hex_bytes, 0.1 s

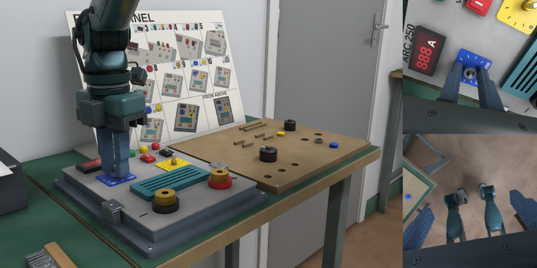R 527 -1 835, 0 100 0, 99 0 15, 110. L -141 231 567, 0 100 0, 80 0 -60, 24. Base. Camera 269, 0 30 95, 100 1 0

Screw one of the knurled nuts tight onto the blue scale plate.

8008008008008008000008027FE7FC7FC7FF5D7C8A800800800
